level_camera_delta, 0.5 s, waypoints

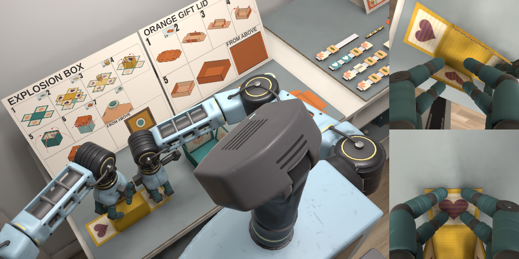R -184 1006 540, 0 100 0, 57 0 -82, 15, tips 19 -16 130, 19 16 130, -19 16 129, -19 -16 129. L -272 933 463, 0 100 1, 42 -1 91, 23, tips 18 19 131, 19 -20 131, -19 -20 131, -19 20 131. Base. Camera 1870, -6 80 60, 100 8 0

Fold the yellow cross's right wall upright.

R500504501500500500506t500497501i500503501m500503501r500498501 L470500490500408500501t500500499i500500499m500501499r500500500 B500500500
